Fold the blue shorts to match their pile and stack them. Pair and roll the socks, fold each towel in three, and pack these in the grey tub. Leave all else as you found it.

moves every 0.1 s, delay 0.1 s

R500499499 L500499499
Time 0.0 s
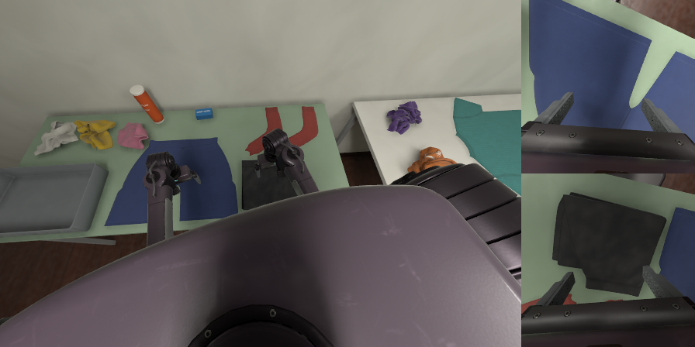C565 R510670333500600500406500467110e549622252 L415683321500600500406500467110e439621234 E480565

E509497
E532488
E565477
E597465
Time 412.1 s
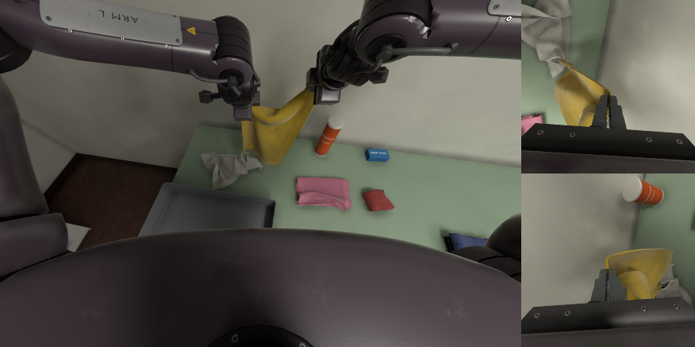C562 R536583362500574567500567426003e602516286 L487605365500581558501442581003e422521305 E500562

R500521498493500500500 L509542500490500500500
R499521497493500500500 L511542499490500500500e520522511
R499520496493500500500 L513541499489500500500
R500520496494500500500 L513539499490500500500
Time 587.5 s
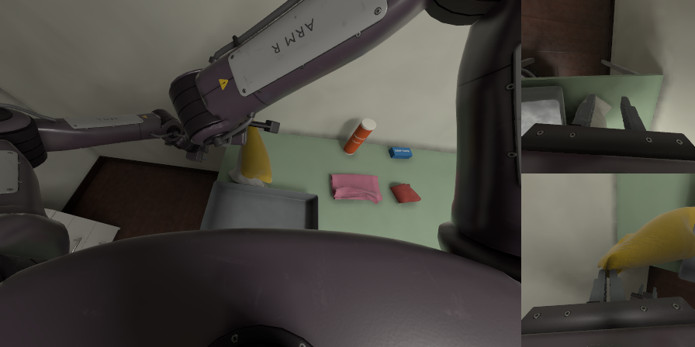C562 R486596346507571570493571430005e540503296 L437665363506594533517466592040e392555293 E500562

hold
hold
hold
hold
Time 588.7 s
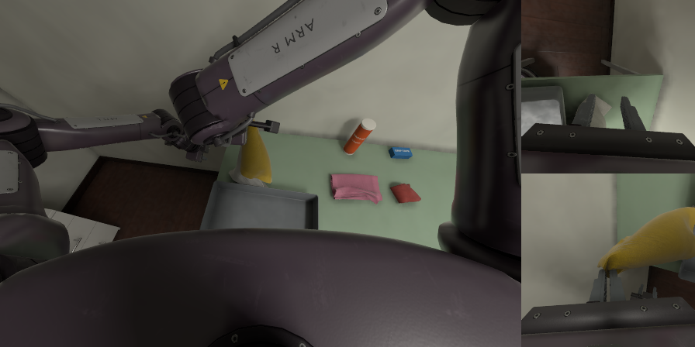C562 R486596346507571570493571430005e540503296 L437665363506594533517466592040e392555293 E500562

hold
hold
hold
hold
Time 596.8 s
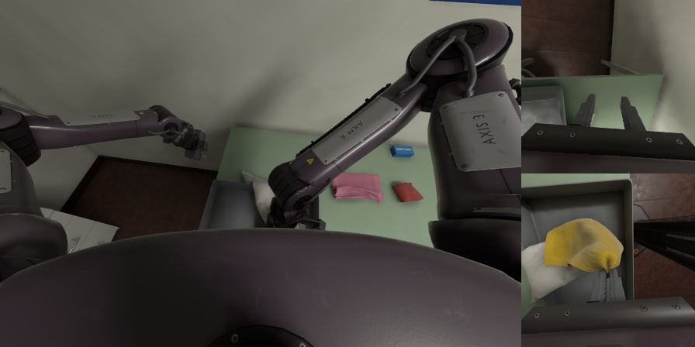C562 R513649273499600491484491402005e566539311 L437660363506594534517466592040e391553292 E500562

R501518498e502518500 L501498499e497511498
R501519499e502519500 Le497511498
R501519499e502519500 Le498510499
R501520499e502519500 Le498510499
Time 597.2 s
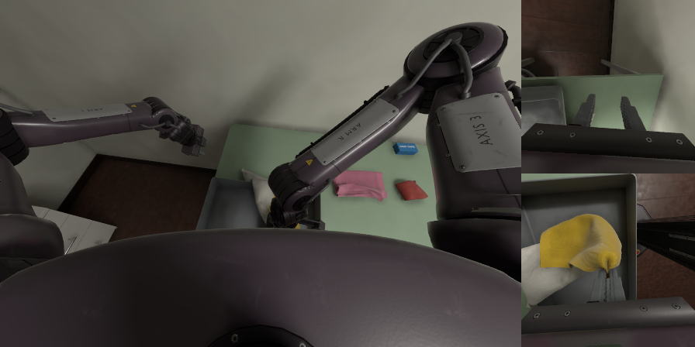C562 R513650274499600491484491402005e566540311 L437653363506594534517466592040e389550291 E500562

R501519499e501519500 Le499511499
R501518499e501518500 L501499499e499510499
R501516499e502516500 Le500510499
R501514499e502515499 Le499510499
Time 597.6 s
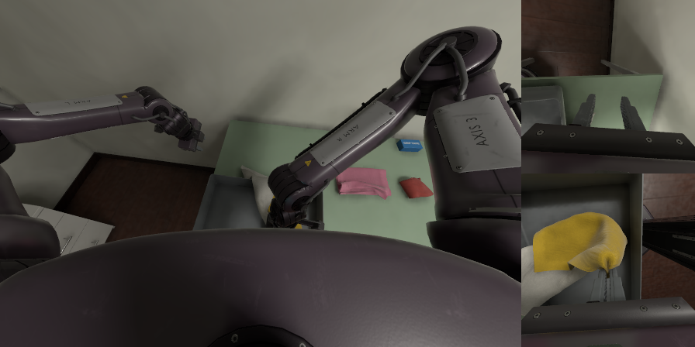C562 R513651274499600491484491402005e566541311 L437646363506594534517466592040e387547289 E500562

R501513499e503514499 Le499511499
R501511499e503512499 Le500511499
R501507499e502508499 L501499499e501507500
R501504498 Le501505501
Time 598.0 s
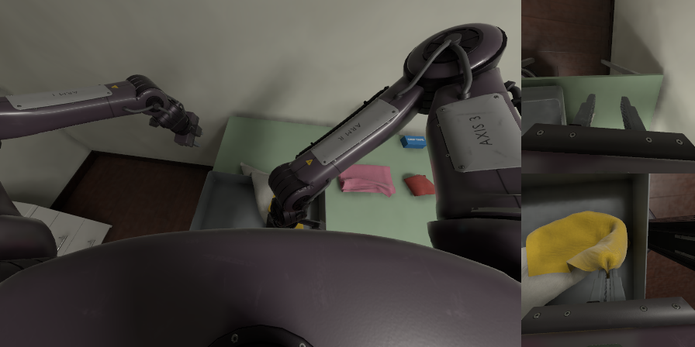C562 R513649274499600491484491402005e567538311 L437638363506594534517466592040e387543288 E500562

hold
hold
hold
hold
L501500499
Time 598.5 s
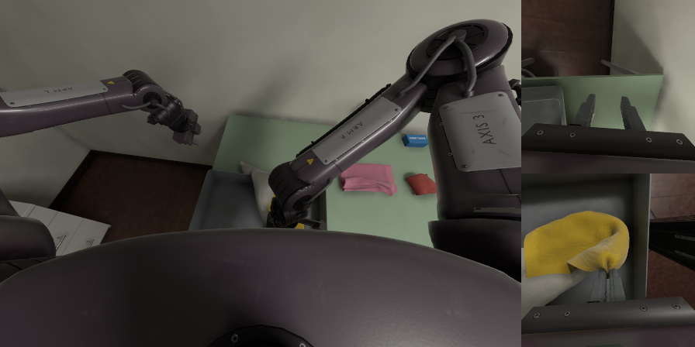C562 R513649274499600491484491402005e567538311 L437637363506594534517466592040e386543288 E500562

R501501500 L503501499
R501505501501500500500 L507503499498501501500
R501509503502500500500 L513505499496503501500
R502513506502500500500 L520508499495504501500
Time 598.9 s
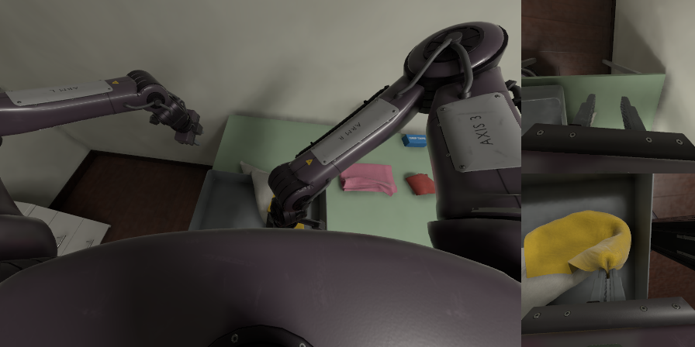C562 R513651275499600492484492402005e566539312 L440639363506595531519469593040e389543291 E500562

R502516507503500500500 L524510499494505502500
R501516507503500500500 L525511499494505502500
R501516507503500500500 L524511499494505502500
R501517507503500500500 L524510498494505501500e527502519
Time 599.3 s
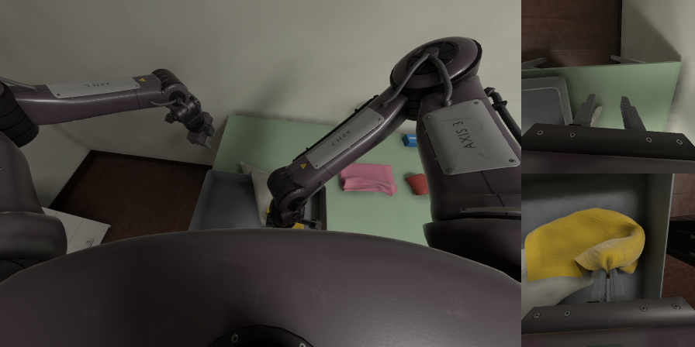C562 R513658278499600497484497401005e564544312 L449644363505598521527478594040e399545299 E500562

R501516506503500499500 L523509498494504501500
R501511505503500500500 L517507499495503502500
R501507503502500500500e503508500 L511505498497502501500
Re504506499 L506501499499501500500
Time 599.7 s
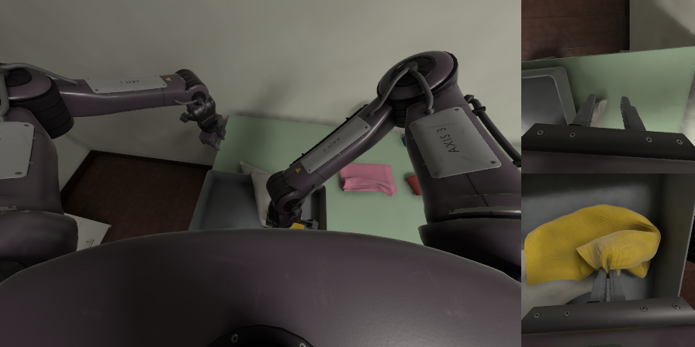C562 R514664281500600500484500401005e563548312 L457648363505599513532486594040e407546304 E500562

hold
R500500499
hold
hold
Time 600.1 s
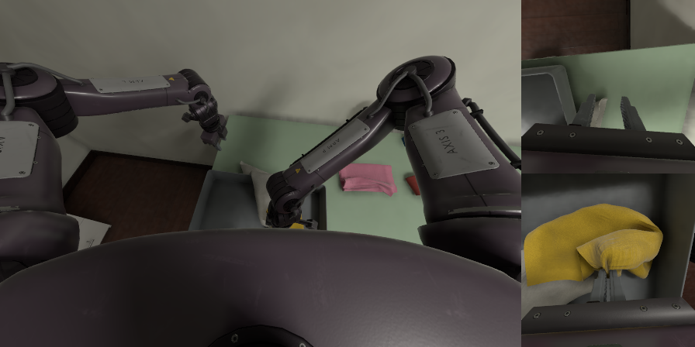C562 R514664281500600500484500401005e563549312 L457648363505599513532486594040e408546305 E500562

hold
L499500499
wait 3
R501499499500500500540
hold
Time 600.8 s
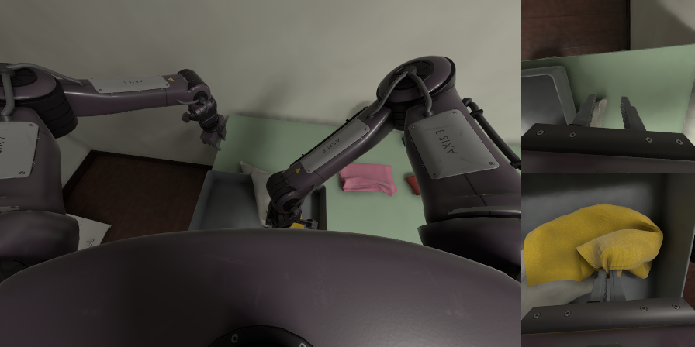C562 R514664281500600500484500401005e563549312 L457648363505599513532486594040e408547305 E500562

hold
hold
hold
hold
hold
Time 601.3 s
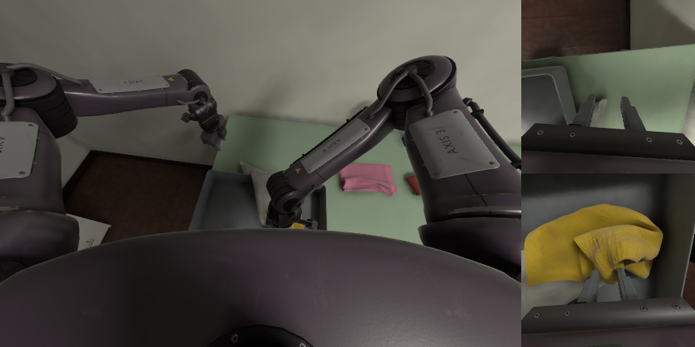C562 R514664281500600500484500401043e563549312 L457648363505599513532486594040e408547305 E500562

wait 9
R500500499
hold
hold
R501490500 L503500498499501501500
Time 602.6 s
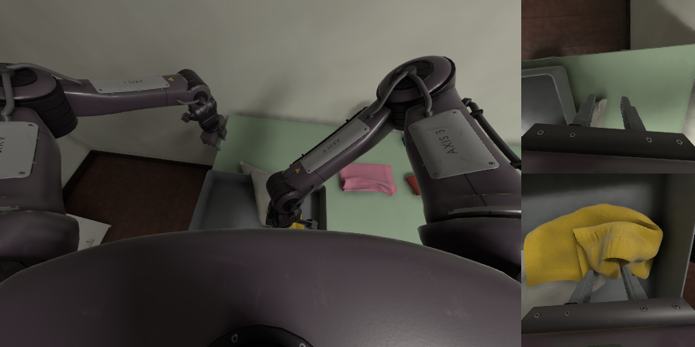C562 R514664281500600500484500401045e563549312 L457648363505599513532486594040e408547305 E500562

R502478501 L505501497498502501500
R505469502 L508503497498502501500
R507466504 L508504497497502501500
R508470506e517473494 L509504497497502501500
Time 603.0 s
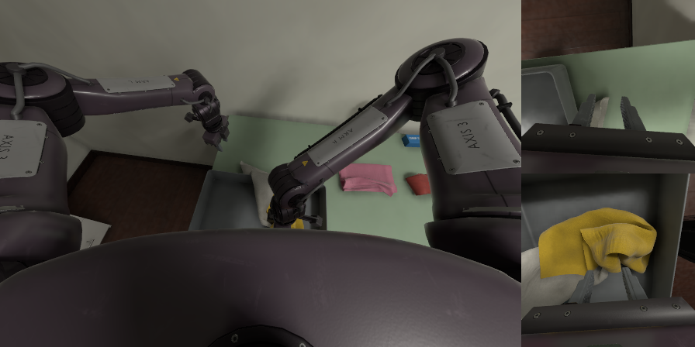C562 R515652282500600500484500401045e569540311 L460650362504599509535490593040e412547307 E500562

R510476508 L508503498498502501500
R512481510 L507503498498502501500
R514483512501501500500 L506503498498502501500
R517485514 L507503497498501501500
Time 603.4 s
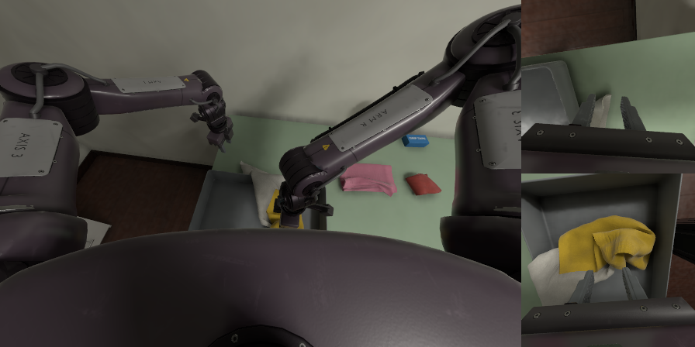C562 R520643287500600501484501401045e577531307 L463651362502600506538494592040e416548308 E500562

R520486516501500499500 L506502497498501501500
R522487519501500499500e533496484 L506502498498501501500
R524488522502500500500e537502481 L505503498499501501500
R527490524502500500500e540508478 L506503498499501501500
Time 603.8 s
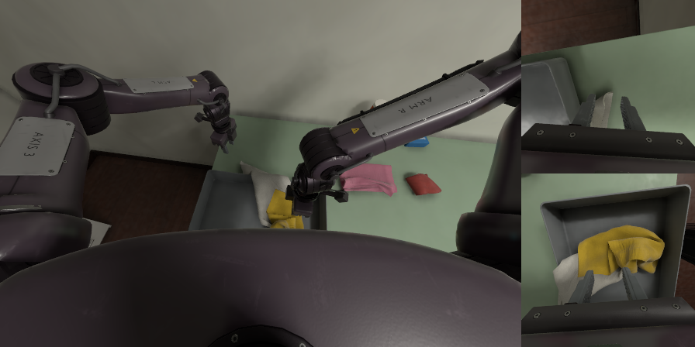C562 R530637296500600503484502401045e592529300 L465653361501600503540497592040e420550310 E500562

R529490526502500499500e537507477 L505502498499501501500
R531492527502500499500e530502477 L505502498498501500500
R532493530503500499500 L503502498499501500500
R534495532503500499500e525506477 L502502498
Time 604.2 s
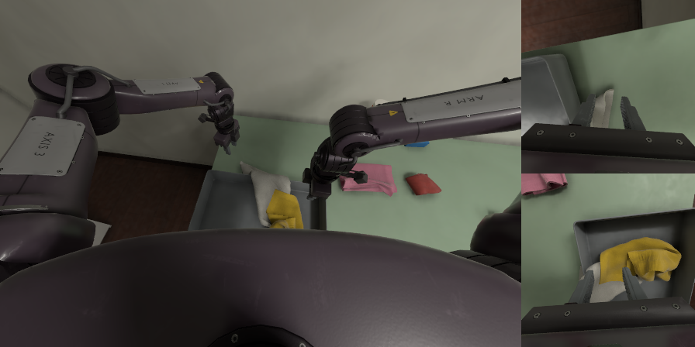C562 R543634308501600506484506402045e606530289 L467654361500600501541499591040e423551311 E500562

R535495533e523512478 L502502498499501500500
R529497526502500500500e515508484 L502501499
R521499518e509503490 L501500499
R510499509501500499500
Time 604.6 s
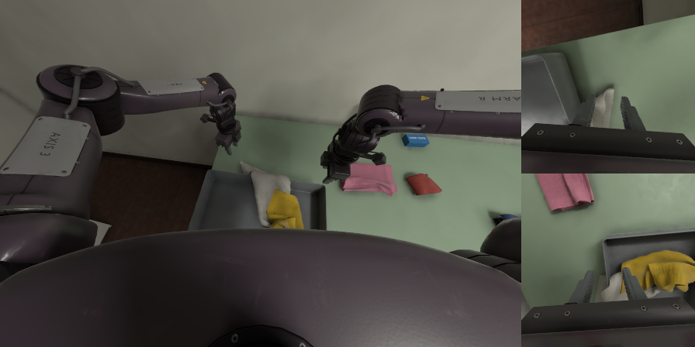C562 R556633320500600508484508402045e613533281 L468655361500600500542500591040e424551311 E500562

R502499501501500499500
R498499499
hold
hold
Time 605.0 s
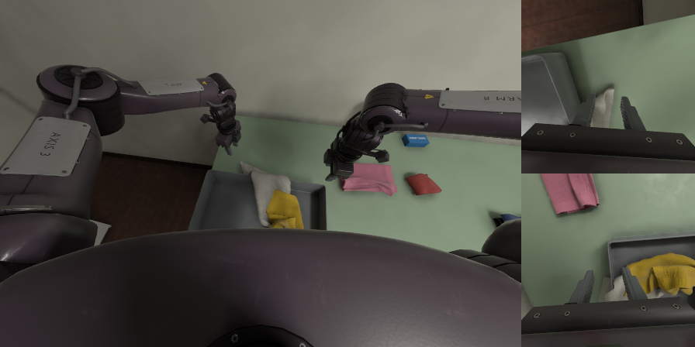C562 R557633321501600509484509402045e614533280 L468655361500600500542500591040e424551311 E500562

hold
R499499499
R498499499
hold
hold
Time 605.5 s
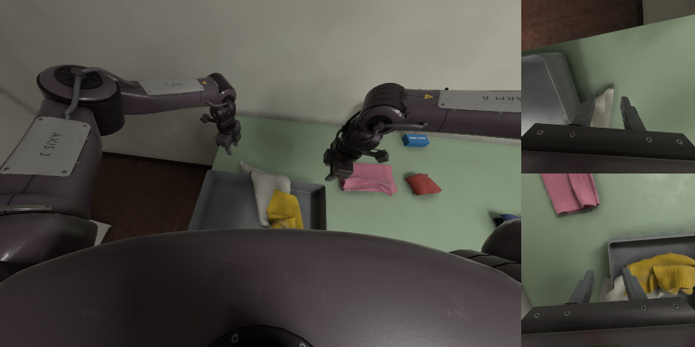C562 R556633321501600509484509402045e614533281 L468655361500600500542500591040e424551311 E500562

hold
R492499508496502501487 L503500498500500501494
R485500519492504502500 L507500497499500501500
R480502528488506503500 L510501497497500501500
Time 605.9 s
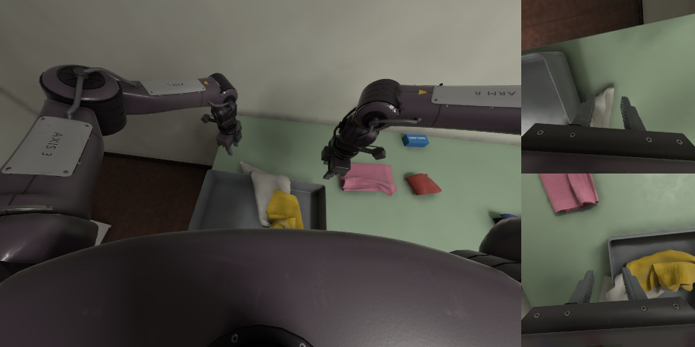C562 R553633326500600503481503402045e609533286 L470655361499600499542501591040e426551312 E500562

R476504533485508504500 L512502498497500501500
R474506532485508505500 L513503497497500501500
R474507528486508505500 L512503496498500501500
R477508524488507504500 L511503496498501502500
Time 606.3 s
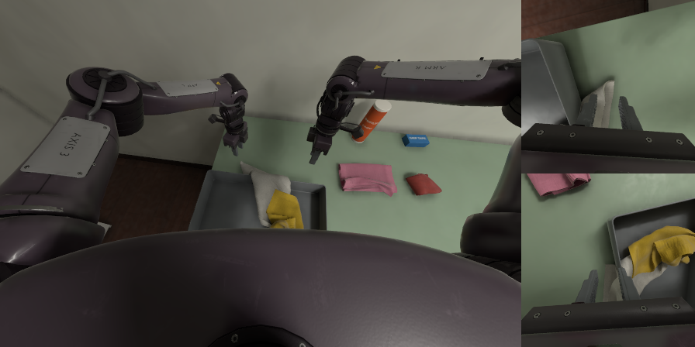C562 R543636339492598480470479407032e593536300 L476656359498600495542506591034e434553312 E500562

R478509521489506504500 L510503496
R481512518490506503500 L509504496498500501500
R483513515492505502500 L507506497
R484514512494504502500 L506506498499500500500
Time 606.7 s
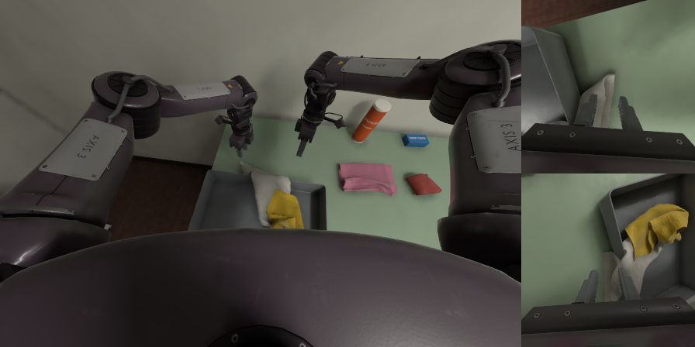C562 R534641348485593466464463414032e575544309 L480659359496600492542509590034e441556312 E500562

R486514509495503502500 L504506497499500500500
R489514505497502501500 L503506497
R492515501 L501507498
R494518497500501500500 L500508498
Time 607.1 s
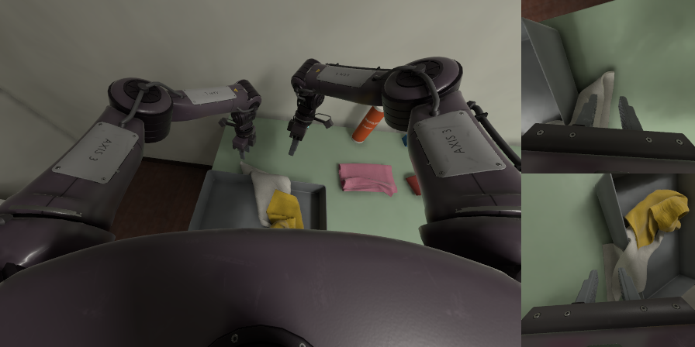C562 R530648351482591461462458418032e563551311 L482662358496599491542510590034e444558312 E500562

R494522493 L499509497
R494525490 L499511497
R494528487e495516498 L498513497
R494531483 L498514497
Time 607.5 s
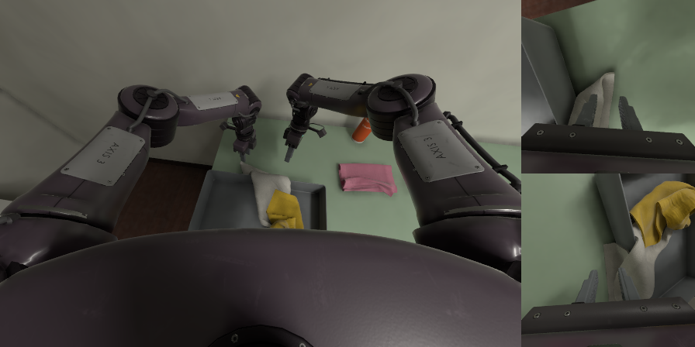C562 R527659348482591461461457418032e561557311 L481667358495599491542510590034e446561311 E500562

R495531480 L499514496
R497525483 L499511497
R498517487 L498508497
R499509492
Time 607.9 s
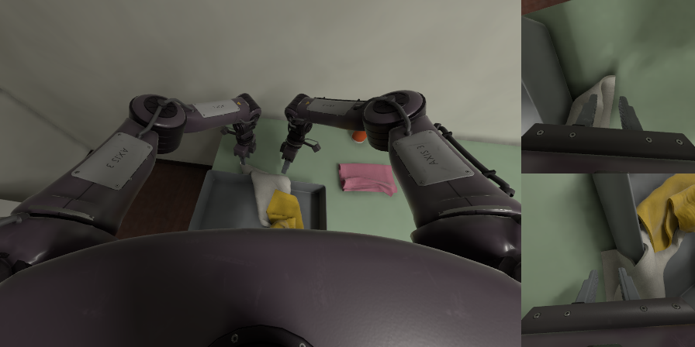C562 R525670342482591461461457418032e563564310 L481673358496599491542510590034e447565310 E500562

L499500498
hold
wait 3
R500498497 L499499497
R501498497 L498498496
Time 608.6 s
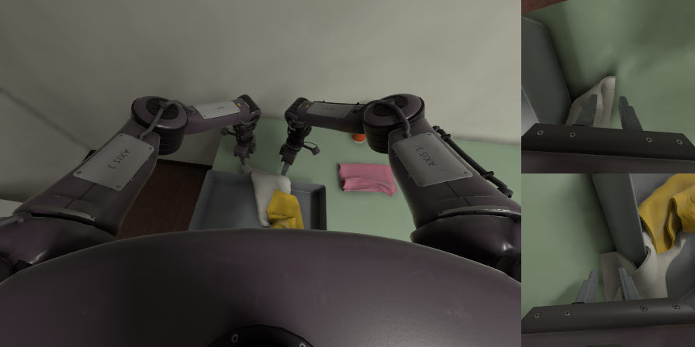C562 R525671341482591462461458418032e563564310 L481673358496599491542510590034e447565310 E500562

L498498497
hold
hold
hold
R499501497 L499501498
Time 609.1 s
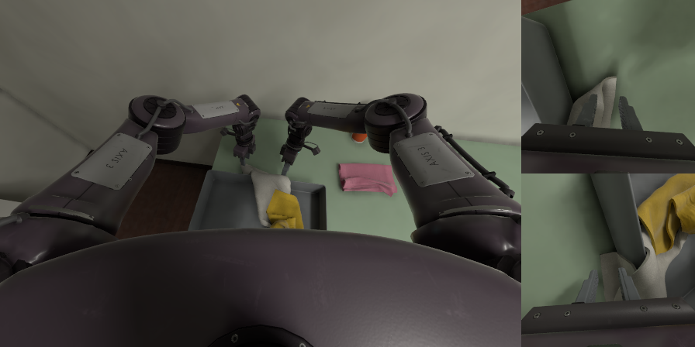C562 R525671341482591462461458418032e564564310 L481673357496599491542510590034e447565310 E500562

R499504496 L499503498
R499505496 L499504497
R499504496 L499504497
R499504496 L499504498
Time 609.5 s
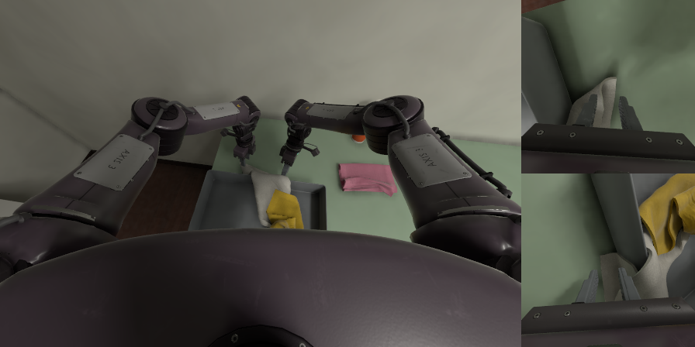C562 R525673340482591462461458418032e563565310 L481675357496599491542510590034e447566310 E500562

R499504496 L499504498
R500504496 L499504497
R500504496 L499504497
R499504496 L498504498
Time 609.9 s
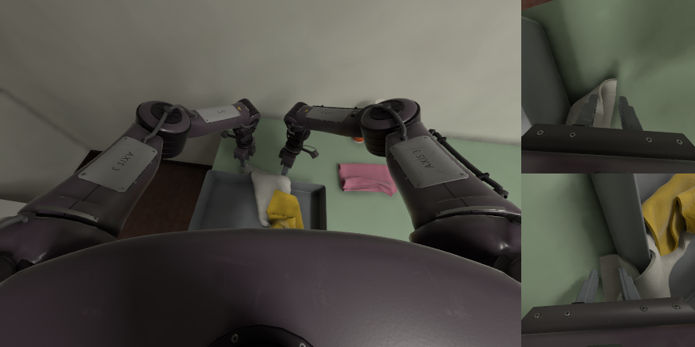C562 R525675339482591462461458418032e563567309 L480677357496599491542510590034e449568309 E500562

R499504496 L499504498499501500500
R499504496 L499504497
R500504497 L499503497
R499504496 L498503497
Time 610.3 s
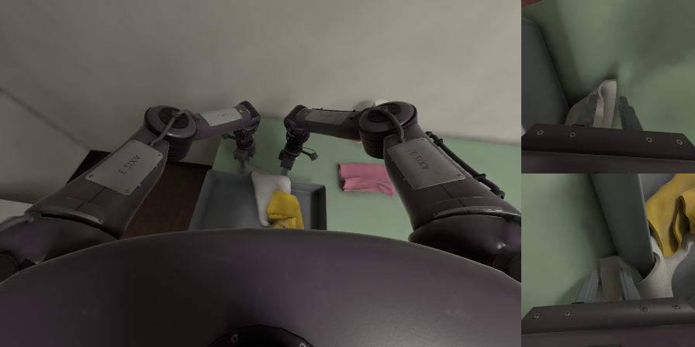C562 R524677338482591462461458418032e562568309 L480679357495599490543511590034e451570309 E500562

R499504496 L498504497
R499505496 L499504497
R499505496 L499504498
R499504496 L499504498
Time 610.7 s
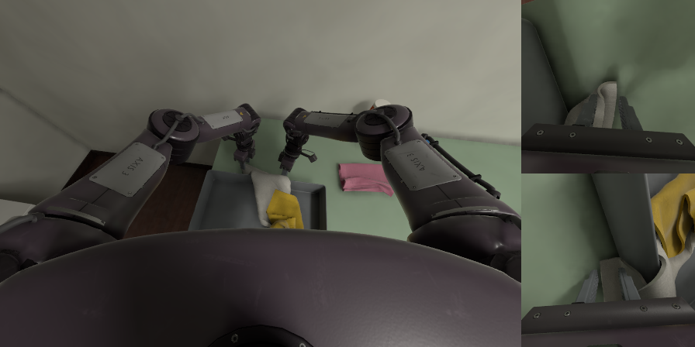C562 R524680338482591461461457418032e561570308 L480681357495599490543511590034e453572308 E500562

R500503496 L499503497
R500502497 L499502496
L498500497
hold
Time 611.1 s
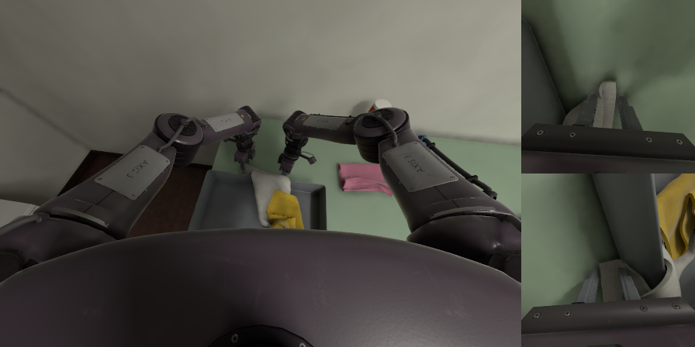C562 R524681337482591462461458418032e561571308 L480683357495599490543511590034e454573307 E500562

hold
hold
hold
L498499497
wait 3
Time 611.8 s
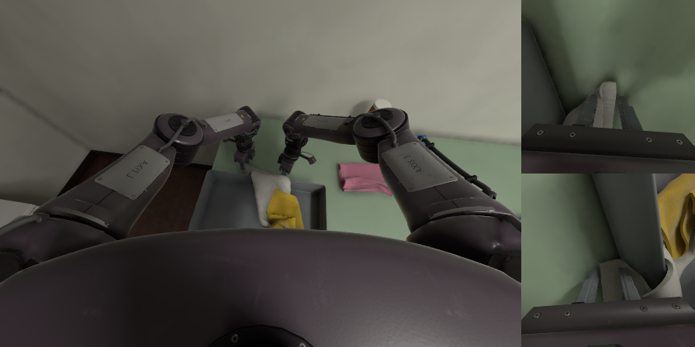C562 R524681337482591462461458418032e561571308 L480683357495599490543511590034e453573307 E500562

L498499497
R500500497 L498500496
R499501497 L499502497
L499502497
L499502496
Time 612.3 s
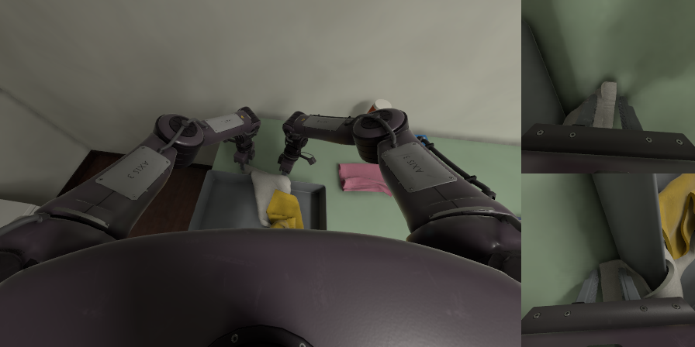C562 R524682337482591462461458418032e561571308 L480684357495599490543511590034e454574307 E500562

R500500498
hold
hold
R500500497500500500468 L499502497500500500466
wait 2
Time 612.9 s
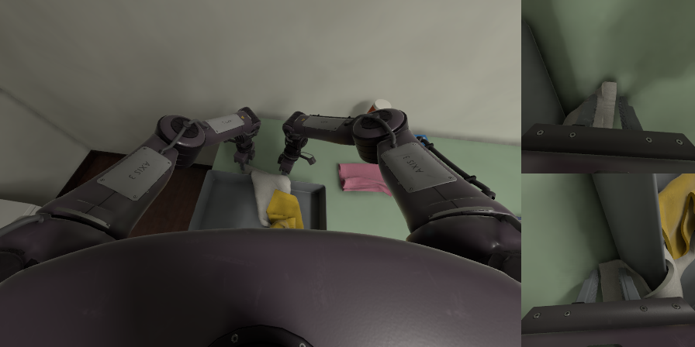C562 R524682337482591462461458418032e561571308 L480684357495599490542511590034e455574307 E500562

hold
R499499499
hold
R500500499 L498502497
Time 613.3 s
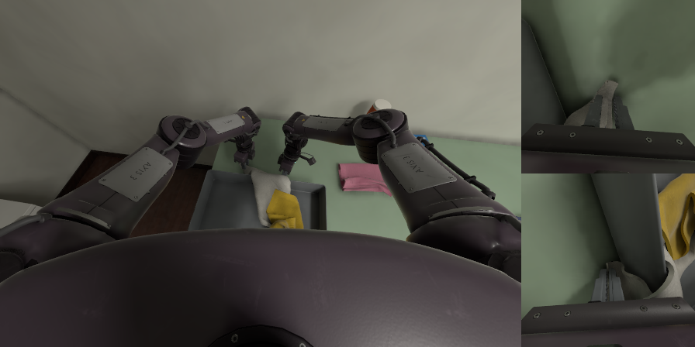C562 R523682337482591462461458418003e560571309 L480683357495599489542512590009e455574307 E500562

R500501499 L498503497501500500500
R500501499
L498502498
R500500498
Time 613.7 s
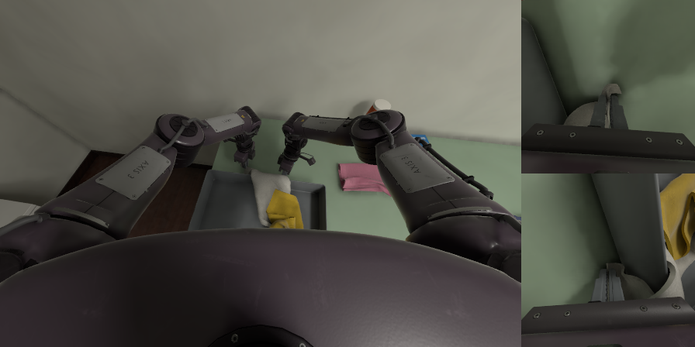C562 R523683337482591462461458418003e560572309 L480683357495599490542511590007e454573308 E500562

R499500498 L498502498
R499500498
L499501498
R500501498
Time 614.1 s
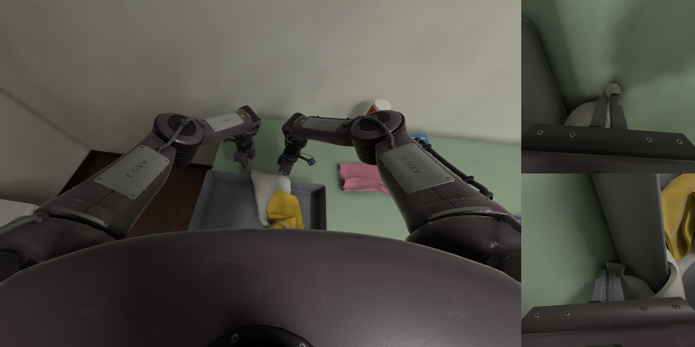C562 R523683337482591462461458418003e560572308 L480683357495599490542511590006e453573308 E500562

hold
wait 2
R499500498
hold
L499501498
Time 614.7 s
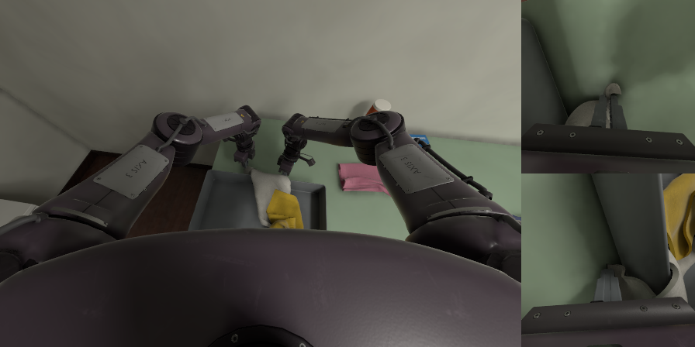C562 R523684336482591462461458418000e560572308 L480682357495599490542511590005e453573308 E500562

R500500498
R500501498 L499502498
hold
hold
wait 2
